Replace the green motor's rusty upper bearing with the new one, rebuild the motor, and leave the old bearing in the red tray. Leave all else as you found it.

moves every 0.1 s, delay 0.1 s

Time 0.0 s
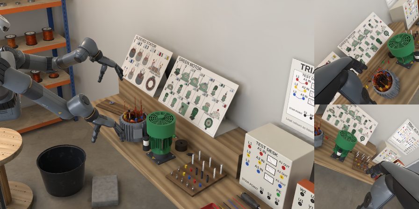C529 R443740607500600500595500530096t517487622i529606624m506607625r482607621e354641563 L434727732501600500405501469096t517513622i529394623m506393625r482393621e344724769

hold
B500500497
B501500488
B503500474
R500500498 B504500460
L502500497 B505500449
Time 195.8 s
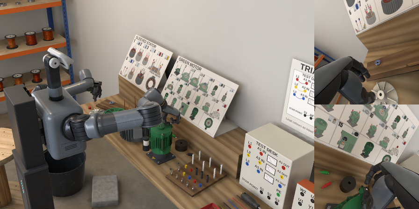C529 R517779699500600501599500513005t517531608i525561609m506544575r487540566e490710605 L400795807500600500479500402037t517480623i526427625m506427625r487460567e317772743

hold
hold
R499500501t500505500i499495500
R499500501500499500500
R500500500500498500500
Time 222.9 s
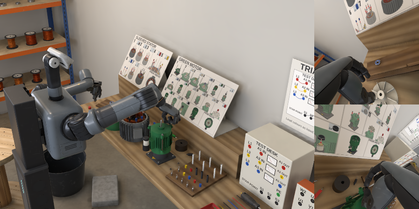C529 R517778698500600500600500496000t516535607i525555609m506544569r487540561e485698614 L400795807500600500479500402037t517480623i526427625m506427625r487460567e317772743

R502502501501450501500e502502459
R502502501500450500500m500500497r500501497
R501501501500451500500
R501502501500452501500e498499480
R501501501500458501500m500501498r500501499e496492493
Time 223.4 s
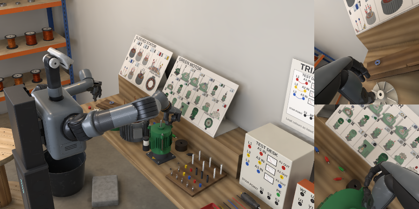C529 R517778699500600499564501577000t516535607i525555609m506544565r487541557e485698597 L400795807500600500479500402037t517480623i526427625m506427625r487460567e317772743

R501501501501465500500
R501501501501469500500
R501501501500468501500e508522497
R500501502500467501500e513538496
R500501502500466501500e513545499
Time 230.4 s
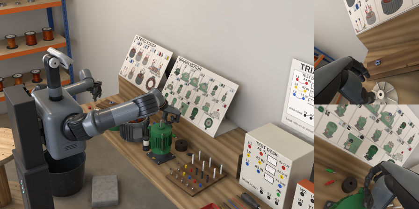C529 R517778699500600500587500549000t516535607i525555609m506544565r487541558e486699601 L400795807500600500479500402037t517480623i526427625m506427625r487460567e317772743

R501502501501451500500i499493496m500501498r500501498e498500479
R501502501501458501500e496493492
R501501501500466501500
R501501501500470500500
R501501501500470500500e507519497
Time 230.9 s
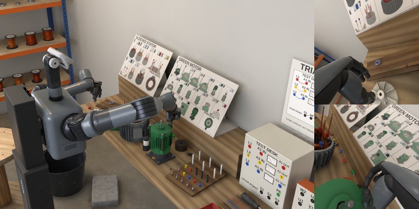C529 R517778699500600500532500595000t516535607i525555609m506545563r487542556e485698596 L400795807500600500479500402037t517480623i526427625m506427625r487460567e317772743

R500501502500467500500e512537495
R500501502500465501500e513546498
R500501501500461501500
R499500501500456501500
R499500501500452501500
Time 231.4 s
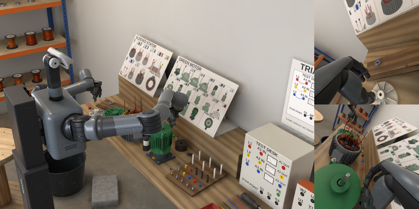C529 R517778699501600499464501593000t517535608i525555609m506545563r487542556e490717600 L400795807500600500479500402037t517480623i526427625m506427625r487460567e317772743

R499500501501450502500
R498500501500449501500
R498501500500450501500e492509559
R498501500499449501500
R498501500499449500500e477501566
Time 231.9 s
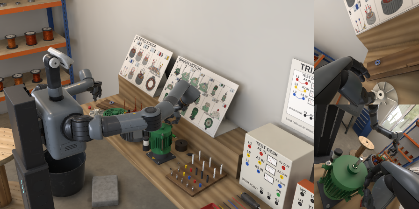C529 R516778699500600501407500536000t516535608i525555609m506545563r487542556e490724621 L400795807500600500479500402037t517480623i526427625m506427625r487460567e317772743

R498501499499460500500
R499501499499480500500
hold
hold
hold
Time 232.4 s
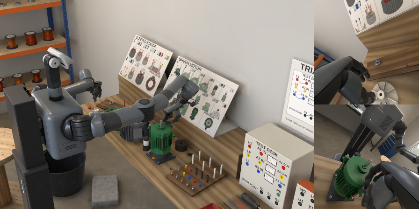C529 R516778699500600501400500491000t516535608i525555609m506545563r487542556e483725640 L400795807500600500479500402037t517480623i526427625m506427625r487460567e317772743

R500500500
R500499500499500500500
R500497500t502506497r500501500
R500495500
R500494500
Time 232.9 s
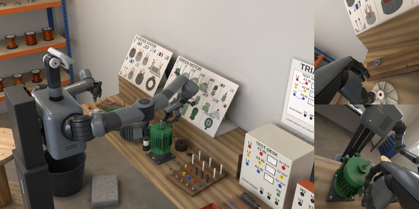C529 R516777699500600500400500491000t517535608i525555609m506545563r486543556e482724641 L400795807500600500479500402037t517480623i526427625m506427625r487460567e317772743

R500493500
R500493500
R500493499
hold
hold
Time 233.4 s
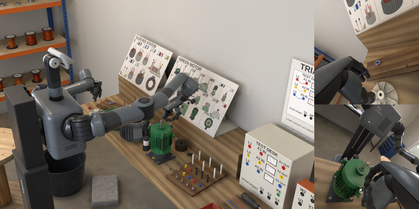C529 R516773699500600500400500491000t517535608i525555609m506545563r486543556e482723641 L400795807500600500479500402037t517480623i526427625m506427625r487460567e317772743

hold
R505500479
R510499457e522494448
R508499445
R501500444
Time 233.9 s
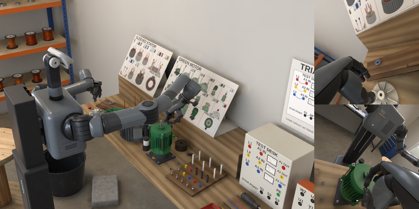C529 R518773685500600500400500491000t517535608i525555609m506545563r486543556e489721623 L400795807500600500479500402037t517480623i526427625m506427625r487460567e317772743

R494502446
R491503450499501500500
R490510458499507500500e498495451
R491516466500514501500
R493519477500522501500
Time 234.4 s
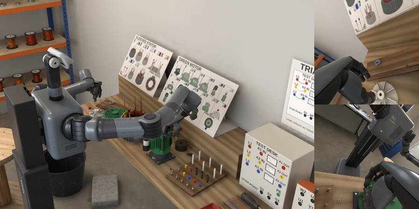C529 R514778661501600500400501501000t517535608i525555609m506545563r486543556e490720593 L400795807500600500479500402037t517480623i526427625m506427625r487460567e317772743

R494519486500529501500
R494520491500533500500
R494521494500534500500
R494524495500533500500e487497470
R494526496500533500500e487496473
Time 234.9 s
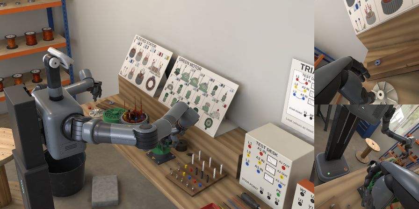C529 R511788656500600499414501551000t517535608i525555609m506545563r486543556e486720579 L400795807500600500479500402037t517480623i526427625m506427625r487460567e317772743

R494526497501533500500e487497475
R494526497501533500500
R494526496500533500500
R495526496500533500500
R495527496500533499500
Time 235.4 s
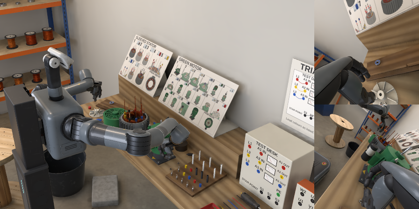C529 R508803653499600499466500594000t517535608i525555609m506545563r486543556e478719564 L400795807500600500479500402037t517480623i526427625m506427625r487460567e317772743

R495527497500533499500
R495522498500528499500
R496518498500523499500
R496516499500520499500
R496519499501518499500
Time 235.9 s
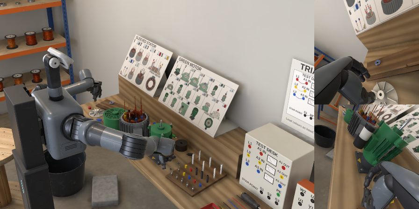C529 R505815652500600499515501599000t517535608i525555609m506545563r486543556e474720559 L400795807500600500479500402037t517480623i526427625m506427625r487460567e317772743

R497522499501515499500
R498519499501509500500
R500513500
R501508500
R500508500
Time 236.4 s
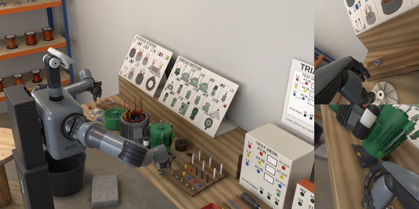C529 R504823652500600500528500596000t517535608i525555609m506545563r486543556e474727558 L400795807500600500479500402037t517480623i526427625m506427625r487460567e317772743

R500505500
hold
Rt502506498
hold
Rt502505498i500494496
Rt501502499i500498498
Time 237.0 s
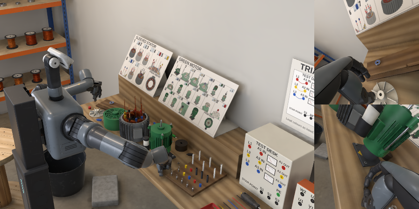C529 R504824652500600500528500596000t517535608i525555609m506545563r486543556e474728558 L400795807500600500479500402037t517480623i526427625m506427625r487460567e317772743

Rt500499500i500501500
hold
R501500500500501500500t500498500i500502500
Rt500497500i500503500
R500500500500500500500t500495500i501507500m500500502r500499502
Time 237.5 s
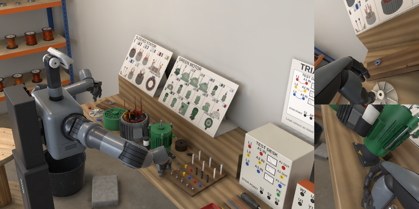C529 R505825652500600500529500596001t517533608i525556609m506545563r486543556e474728558 L400795807500600500479500402037t517480623i526427625m506427625r487460567e317772743

Rm500499506r500499505
Rt500498500m500500506r500499505
Ri500502500m500500506r500499505
Rm500500506r500499505
R500495500r500499504
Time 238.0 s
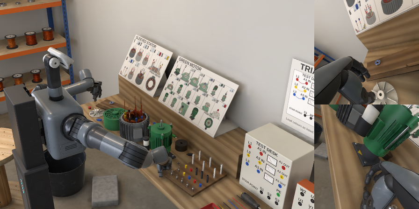C529 R505825652500600500529500596008t517529607i525563609m506545570r487541562e474728558 L400795807500600500479500402037t517480623i526427625m506427625r487460567e317772743

R500488500m500499504r500499503
R500476501500499500500
R501464502500498500500m500500501
R501455503499497500500
R500451504499496500500
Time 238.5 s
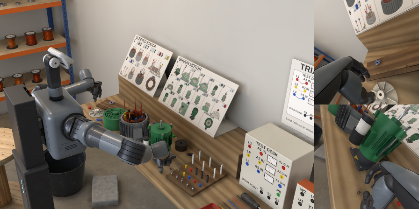C529 R505812652500600500527500596008t517529607i525563609m506544575r487540566e472719556 L400795807500600500479500402037t517480623i526427625m506427625r487460567e317772743

R499448505500495500500
R499448505500495500500
R500447505500495501500
R500448505500496501500
R500452510500496501500
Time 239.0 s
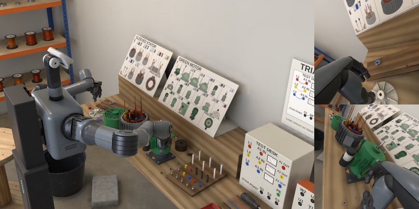C529 R505787655501600500519500598008t517529607i525563609m506544575r487540566e467711554 L400795807500600500479500402037t517480623i526427625m506427625r487460567e317772743

R500461518499495500500
R502475532499495500500
R502491544500496501500
R501505538500497501500
R500513523500498500500e515504518
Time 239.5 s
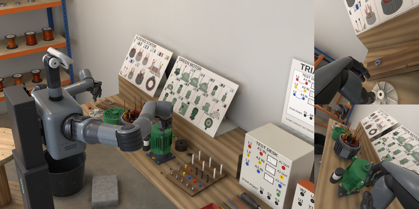C529 R505770670500600500511500599008t517529607i525563609m506544575r487540566e476710564 L400795807500600500479500402037t517480623i526427625m506427625r487460567e317772743

R500511509
R500504502
hold
hold
R500506500
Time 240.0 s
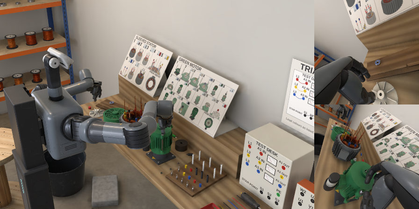C529 R505774674500600500509500600008t517529607i525563609m506544575r487540566e478711566 L400795807500600500479500402037t517480623i526427625m506427625r487460567e317772743

R500511499
R500511499
R501509499
R500508500
R500506500
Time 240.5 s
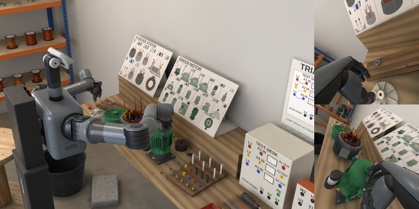C529 R505779674500600500510500600008t517529607i525563609m506544575r487540566e478712567 L400795807500600500479500402037t517480623i526427625m506427625r487460567e317772743

R500503500
R500502500
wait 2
Ri500501501
Rt501501500i500500501
Rt501505500i500496501
hold
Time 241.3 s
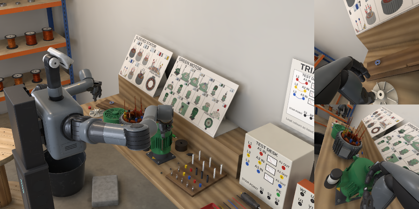C529 R505780674500600500509500600006t517530608i525562608m506544575r487540566e478713567 L400795807500600500479500402037t517480623i526427625m506427625r487460567e317772743

Rt500499500i500496500
Ri500495500
hold
Ri500496501
Ri500496501
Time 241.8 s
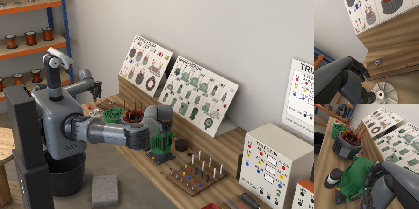C529 R505780674500600500509500600003t517529608i525555608m506544575r487540566e478713567 L400795807500600500479500402037t517480623i526427625m506427625r487460567e317772743

Ri500496501
Rt500503500i500499500
Rt501506499i500498499m500500498r500500498
Ri500498498m500500497r500500497
Rt501506498
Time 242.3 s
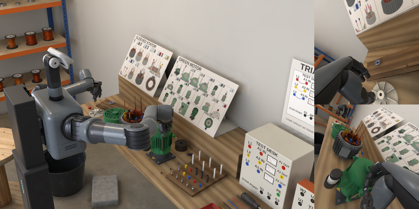C529 R505780674500600500509500600001t517531608i524552608m506544574r487540565e478713567 L400795807500600500479500402037t517480623i526427625m506427625r487460567e317772743

Rm500500497r500500497
Rm500500497r500500497
Rm500500497
Rm500500497r500500497
hold
R500500500m500500497r500501498
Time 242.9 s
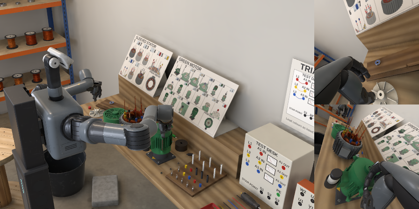C529 R505780674500600500509500600001t517531608i524553608m506544569r487540560e478713567 L400795807500600500479500402037t517480623i526427625m506427625r487460567e317772743

R500499500
R500497500
R500495500
R500494500
R500495500
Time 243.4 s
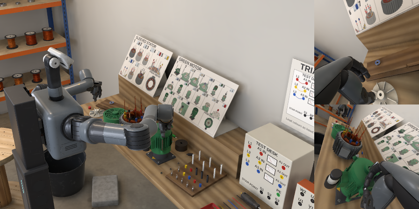C529 R505779674500600500510500600000t517532608i524553608m506544566r487541559e478712567 L400795807500600500479500402037t517480623i526427625m506427625r487460567e317772743

R500496500
R500496500
R500495499
R500493499
R500492500
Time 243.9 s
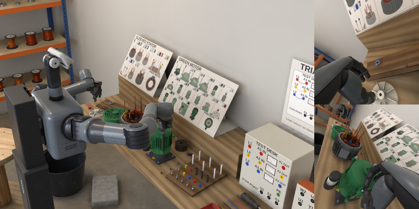C529 R505776674500600500510500600000t517532608i524553608m506544566r487541559e478711566 L400795807500600500479500402037t517480623i526427625m506427625r487460567e317772743

R500492500
R500495500
R500498500
hold
hold
R509510482500507500500
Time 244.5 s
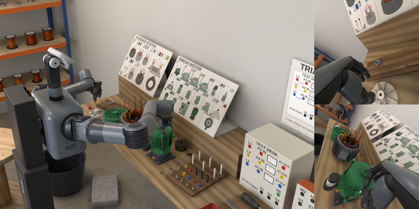C529 R505773674500600500510500600000t517532608i524553608m506544566r487541559e477711566 L400795807500600500479500402037t517480623i526427625m506427625r487460567e317772743

R517521464500514500500
R520525456500517500500
R520525456500517500500
R520525457500517500500
R520525458500517500500
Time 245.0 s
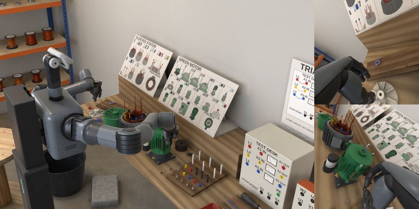C529 R514784654500600500535500594000t517532608i524553608m506544566r487541559e468711554 L400795807500600500479500402037t517480623i526427625m506427625r487460567e317772743

R520524458500517500500
R521525457500517500500
R521525457500517499500
R520525458499516499500
R520524458499516500500
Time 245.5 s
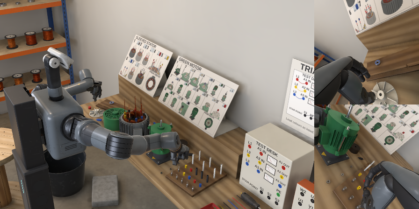C529 R525798632500600500562500578000t517532608i524553609m506544566r487541559e461711548 L400795807500600500479500402037t517480623i526427625m506427625r487460567e317772743

R520525458500517500500
R521525458500517500500
R521525456500517500500
R521524457500517499500
R519525459500516499500
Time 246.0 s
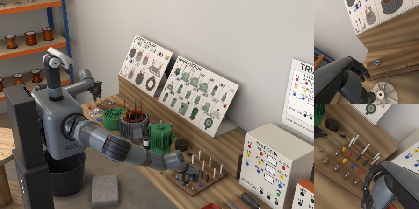C529 R535810611499600500582500558000t517532608i524553609m506544566r487541559e460713547 L400795807500600500479500402037t517480623i526427625m506427625r487460567e317772743

R515525468500513500500
R510523478500509500500
R505517490500505500500
R502511497
R501507500e504502503
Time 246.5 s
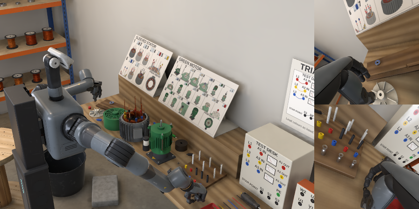C529 R542823596499600500592500540000t517532608i524553609m506544566r487541559e463719548 L400795807500600500479500402037t517480623i526427625m506427625r487460567e317772743

R500506500
R500503501
hold
hold
hold
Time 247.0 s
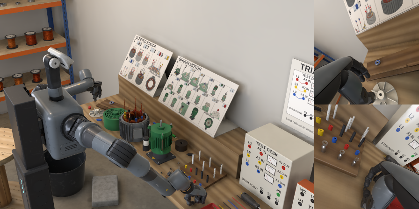C529 R542825596500600500592500540000t517532607i525553609m506544566r487541559e464719549 L400795807500600500479500402037t517480623i526427625m506427625r487460567e317772743

Rt501503499i500497499m500500499r500501499
Rt500501500i500499500m500500499r500501500
Rt500499500i500501500m500500501r500499500
Rt500498500i500502500m500500501r500499501
Rt500497500i500503500
